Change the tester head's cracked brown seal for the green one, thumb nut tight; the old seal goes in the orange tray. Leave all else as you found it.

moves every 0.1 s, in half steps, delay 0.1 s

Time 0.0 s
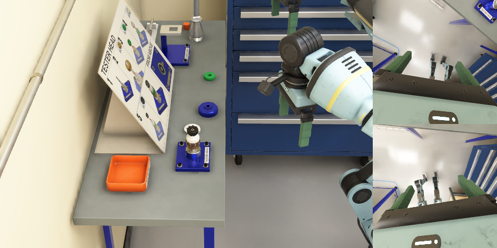C538 R556709626500600500476500597110e555687696 L552725531500600499475501597110e605696481

hold
B503502500
B510506500
B521512500
B531519499
B540524499
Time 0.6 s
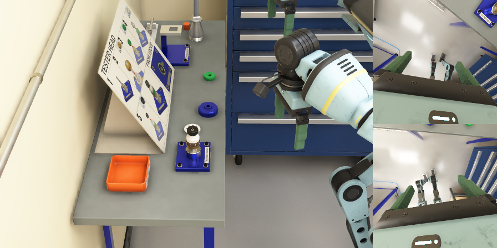C538 R550709620500600500476500597110e548687689 L546725525500600499475501597110e598696474

B547528499
B552531500
B554532499
B554533499
B553532499
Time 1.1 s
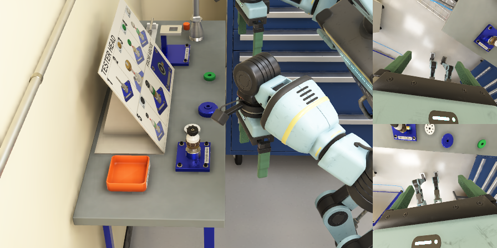C538 R526709596500600500476500597110e525687666 L522726502501600499475501597110e574696451

B550530499
B545527499
B538523500
B529518500
B519512500
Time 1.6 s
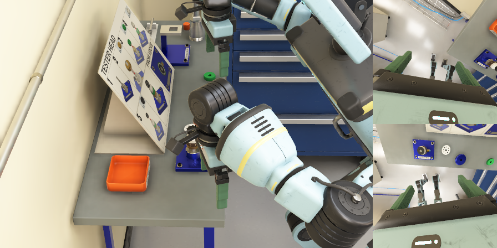C538 R506709576500600500476500597110e506687647 L502726481501600499476501597110e555696432

B509505500
hold
hold
hold
hold
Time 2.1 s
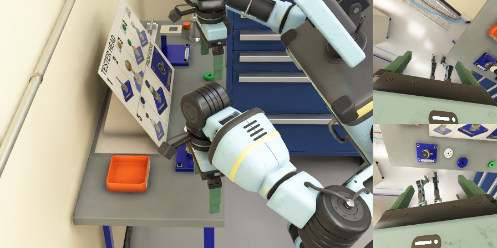C538 R506709576500600500476500597110e504687646 L501725481500600499476501597110e553696430

hold
hold
hold
R500502500500516500460e507488507
R498506498500530500460e513474510
R495510495500536500460e515470510
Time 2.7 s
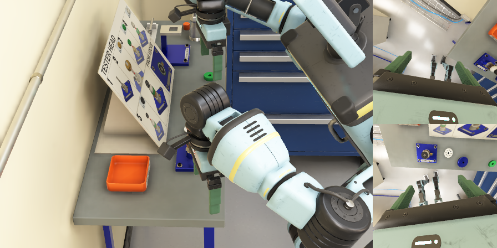C538 R506709576500600500484500599096e506684647 L501726481501600499476501597110e553696430

R493514493500536500460e513474506
R489520491500536500470e506486501
R486526488500536500500
R484532486500536500500
R482534484500534500500
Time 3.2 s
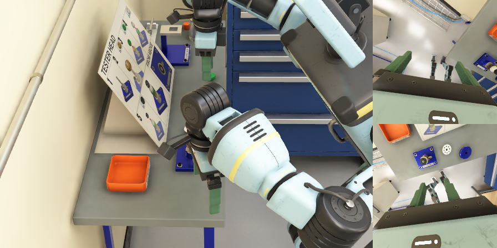C538 R502716573500600500522500598044e507682647 L501725481500600499476501597110e553696430

R482538482498534500500
R482540482498536502500
R482540484500536502500
R482540486500536500500
R484540486500536500500e495506495
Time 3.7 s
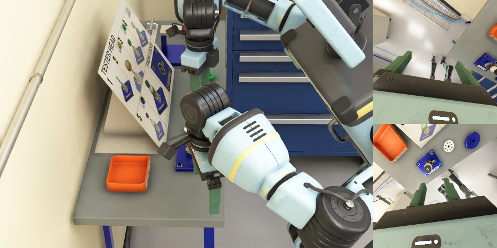C538 R498725568500600500551500586044e504685644 L501725481500600499476501597110e553696430

R486542488500534500500
R489538489500534500500
R491536491500536500500
R493532493500536500500
R495530495498536500500
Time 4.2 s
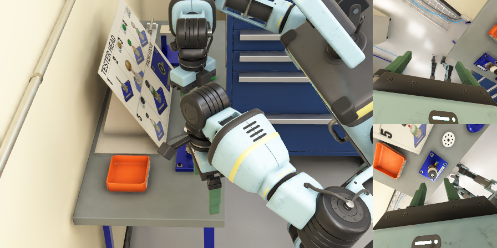C538 R494736565500600500577499564044e502688642 L501725481500600499476501597110e553696430

R498526498498536502500
R498522498500534502500
R498516498500534500500
R500514498500536500500e500498498
R500510500500536500500e502492500
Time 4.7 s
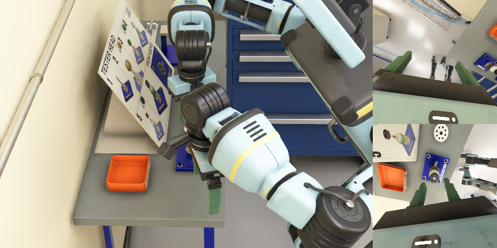C538 R493742565500600500594500535044e502690641 L501725481500600499476501597110e553696430

R500504500500532500500
R500502500500520500500
hold
hold
hold
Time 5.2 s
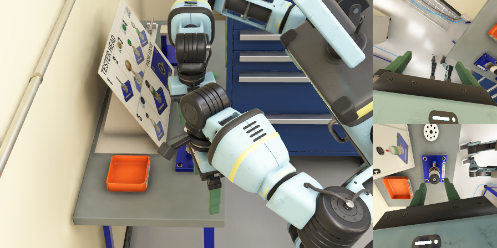C538 R493743565500600500599500516044e502689641 L501726481501600499476501597110e553696430

R500512500
R498526500
R498534500
R500536500
R500528500
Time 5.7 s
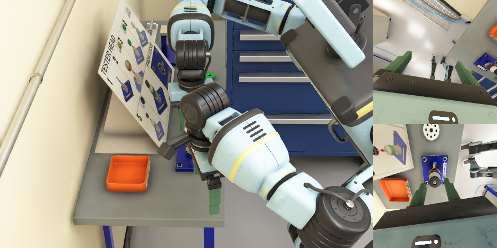C538 R493750565500600500599500516044e501692641 L501725481500600499476501597110e553696430

R500516500
hold
R500502500
R500500500500500500460
R500500500500500500460
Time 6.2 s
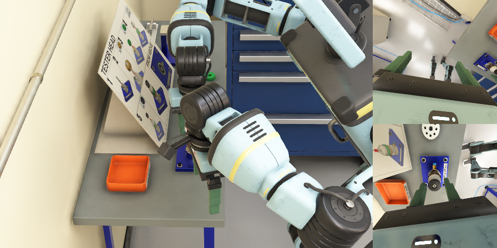C538 R493752565500600500599500516039e501693641 L501725481500600499476501597110e553696430

R500500500500500500461
hold
hold
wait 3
R502500500500456498500
R502498500500412498500e500502500
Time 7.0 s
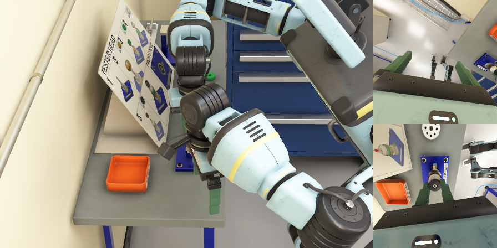C538 R493752565500600500596500529027e501694641 L501726481500600499476501597110e553696430

R502498500500398498500
R502498500500396498500
R502496500500396500500
R502496500500396500500e498508498
R502496500500396498500
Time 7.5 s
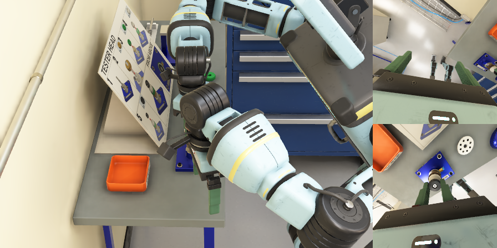C538 R493752565500600500529500596027e501696642 L501725481501600499476501597110e553696430

R502496500500396500500e500504498
R500494500500396500500
R502494500500396500500
R502494500500396500500e498504498
R502492500500396500500
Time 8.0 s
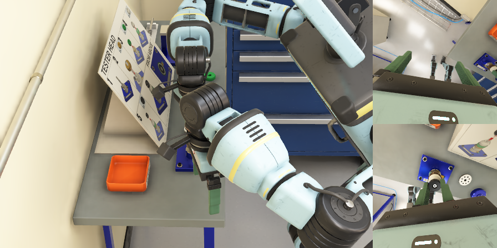C538 R493752565500600500436500577027e500699642 L501725481501600499476501597110e553696430

R500492500500396500500
R500492500500404500500e500498500
R500492500500440500500
hold
hold
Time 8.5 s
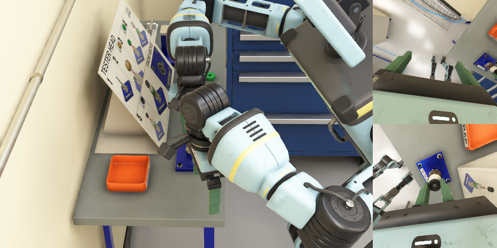C538 R493752565500600500402500522027e500700642 L501726481501600499476501597110e553696430

hold
R502492500500500500514
R502492500500500500511
hold
hold
R498502500502526500500
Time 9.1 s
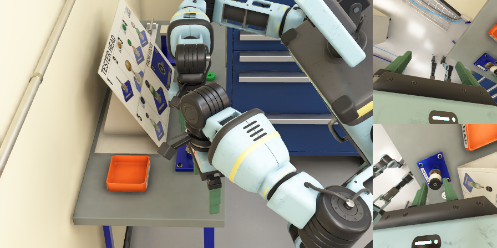C538 R493751565500600500402500522038e500699642 L501725481500600499476501597110e553696430

R500502500500570500500
R500502500500598500500
R500502502500608500500e502490500 Le500502500
R500500500500610500500
R500500500500610500500
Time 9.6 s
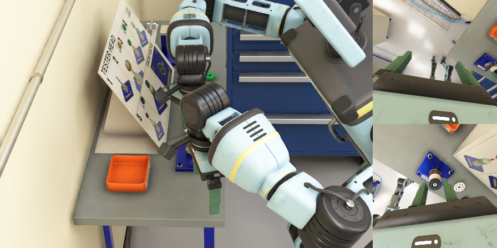C538 R493751565500600500444500583038e500698641 L501726481501600499476501597110e553696430

R500500500500610500500e502488502
R500500500500610500500
R500500500500610500500
R500502500500610500500e502488498
R500502500500608500500
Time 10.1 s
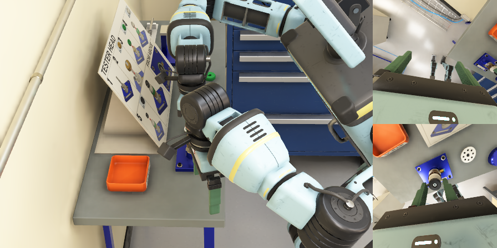C538 R493751565500600500553500585038e501695641 L501725481500600499476501597110e553696430

R500500500500608500500
R500500500500610500500e502490502
R500500500500610500500
R500500500500610500500
R500500500500610500500e502490498
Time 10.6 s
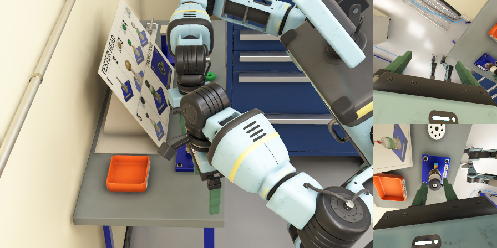C538 R493752565500600500600500508038e501693641 L501726481500600499476501597110e553696430

R500500500500610500500
R500502500500610500500e504482499
R500502500500608500500
R500500500500608502500
R500500500500610500500
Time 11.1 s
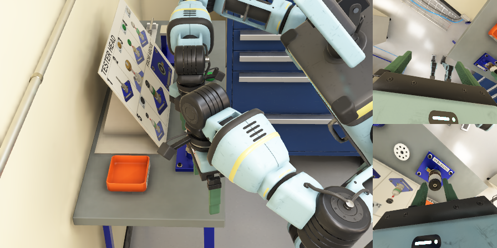C538 R493752565500600500557500418038e502689641 L501726481500600499476501597110e553696430

R500500500500610500500e504484497
R500500500502610500500
R502500500502608500500
R500502500500610500500e504486497
R500500500500610500500
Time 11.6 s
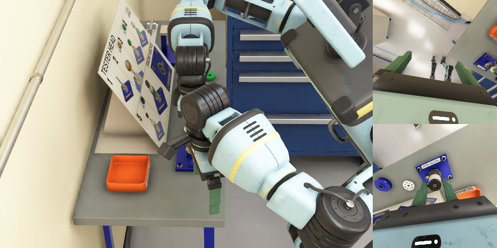C538 R493752564500600500458500409038e503685640 L501726481500600499476501597110e553696430

R500500500500610500500
R500500502500610500500e506482497
R500500502500584500500
R500500500500540500500
hold
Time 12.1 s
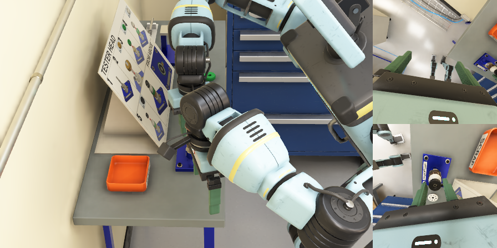C538 R493752565500600500403500477038e504682640 L501725481500600499476501597110e553696430

hold
R500500500500500500462
hold
hold
hold
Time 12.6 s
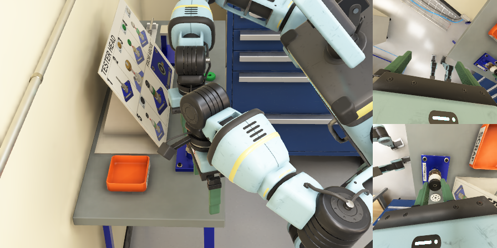C538 R493752565500600500402500478027e504682640 L501725481500600499476501597110e553696430

R502500500500492500500
R502498500500452500500
R502498500500412500500
R502498500500394500500e496512503
R502498500500390500500
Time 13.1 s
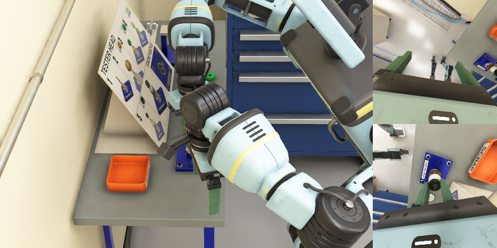C538 R493752565500600500421500438027e503684640 L501726481501600499476501597110e553696430

R502498500500388500500
R502498500500388500500
R502498500500390500500e498510502
R502496500500388500500
R502496500500388500500
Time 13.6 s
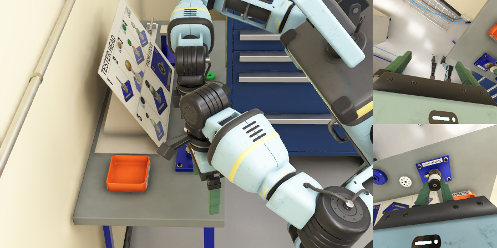C538 R493752565500600500513500401027e502688641 L501726481501600499476501597110e553697430

R502496500500390500500e498508502
R502496500500390500500
R502496500500388500500
R502496500500390500500e498508502
R502496500500390500500
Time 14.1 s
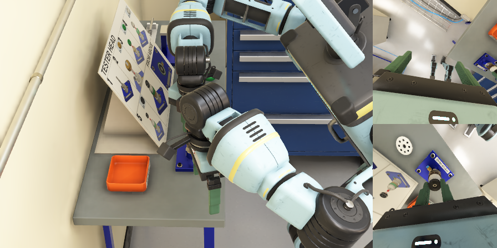C538 R493752564500600500593500462027e501692641 L501726481501600499476501597110e553696430

R500494500500390500500
R500494500500390500500
R500494500500390500500e501504504
R500494500500390500500
R500494500500390500500
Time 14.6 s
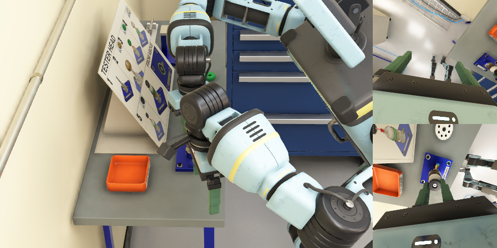C538 R493752564500600500579500561027e501695641 L501726481501600499476501597110e553697430

R500494500500390500500e498508500
R500494500500390500500
R500494500500390500500
R500492500500390500500e500502500
R500492500500390500500e500500502
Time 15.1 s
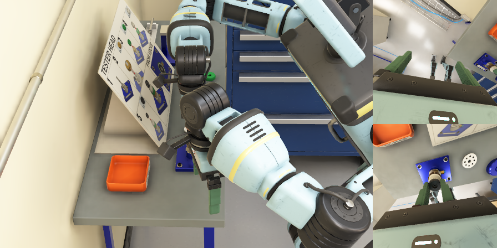C538 R493752565500600500487500599027e500697642 L501726481501600499476501597110e553696430

R500492500500390500500e500500500
R500492500500390500500
R500492498500390500500
R500492498500398500500
R500492498500438500500
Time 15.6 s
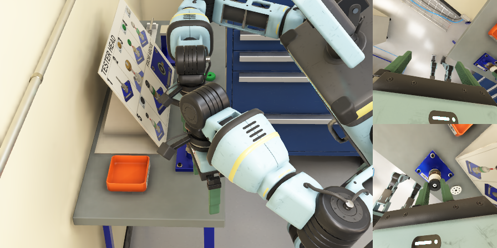C538 R493752565500600500408500540027e500700642 L501725481500600499476501597110e553696430

R500492498500478500500
hold
hold
R500492498500500500515
R500492498500500500511
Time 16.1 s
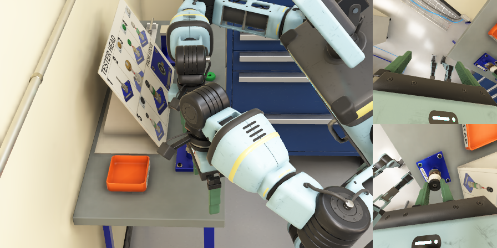C538 R493752565500600500402500522027e500700641 L501725481501600499476501597110e553696430

hold
hold
R500502502500508500500
R502502502500548500500e500488502
R502502500500588500500
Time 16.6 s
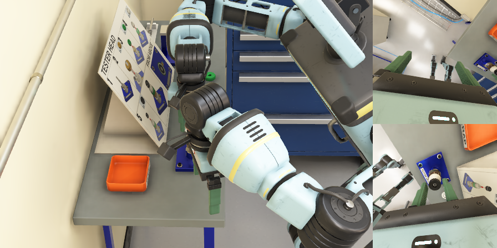C538 R493751565500600500404500528038e500699642 L501726481501600499476501597110e553696430

R500500500500606500500
R500500500500610500500
R500500500500610500500e502488500
R500502500500610500500
R500502500500610500500
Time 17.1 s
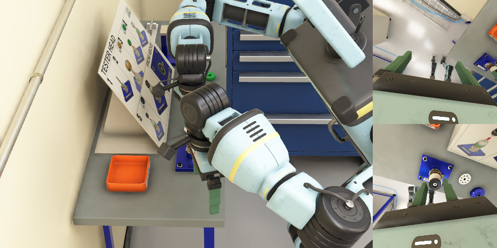C538 R493751565500600500473500596038e500697641 L501726481501600499476501597110e553696430

R500500500500610500500e502488502
R500500500500608500500
R500500500500610500500
R500500500500610500500e502490500
R500500500500610500500
